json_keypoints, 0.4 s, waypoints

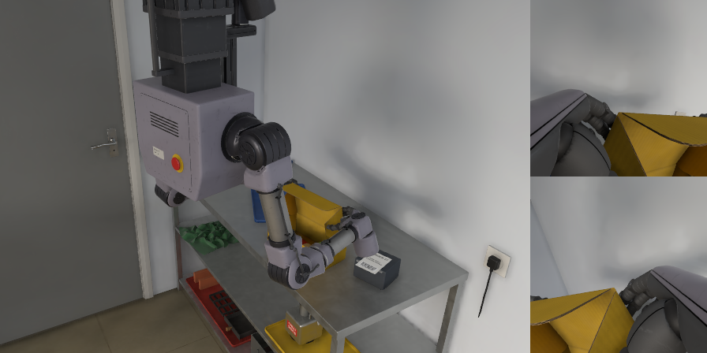R 508 -109 1035, 5 90 -44, 95 10 30, 63, tips 15 8 124, 24 86 126, 5 86 125, -14 86 122, -36 86 110. L 517 127 1036, 1 -85 -52, -93 18 -31, 64, tips 15 -7 124, 24 -86 125, 5 -86 125, -14 -86 122, -36 -86 109. Base. Camera -677 -964 1876, 63 65 -43, 72 -69 2
{"right": {"points": [502.4, -216.3, 1087.8, 468.9, -113.0, 1022.1, 547.6, -104.8, 1047.3], "thumb": [15.1, 7.8, 124.2], "index": [24.0, 85.8, 125.5], "middle": [5.0, 85.8, 125.2], "ring": [-14.2, 85.8, 122.0], "little": [-36.2, 85.9, 109.6]}, "left": {"points": [515.6, 229.1, 1099.0, 477.9, 134.2, 1023.3, 555.8, 119.1, 1049.5], "thumb": [15.4, -7.3, 124.1], "index": [24.1, -86.1, 125.5], "middle": [5.0, -85.5, 125.3], "ring": [-14.3, -86.0, 121.7], "little": [-36.3, -86.4, 109.3]}, "base": [0.0, 0.0, 0.000]}

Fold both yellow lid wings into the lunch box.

{"right": {"points": [452.4, -213.8, 1050.4, 437.5, -111.6, 976.7, 506.4, -102.8, 1021.1], "thumb": [15.3, 7.9, 124.1], "index": [24.0, 85.3, 125.5], "middle": [5.0, 86.0, 125.2], "ring": [-14.3, 85.9, 122.1], "little": [-36.1, 85.6, 109.6]}, "left": {"points": [454.5, 223.8, 1068.3, 447.2, 135.5, 977.6, 513.9, 121.2, 1023.4], "thumb": [15.2, -8.4, 124.1], "index": [23.9, -85.9, 125.5], "middle": [5.0, -85.9, 125.3], "ring": [-14.3, -85.9, 121.7], "little": [-35.8, -86.0, 109.3]}}
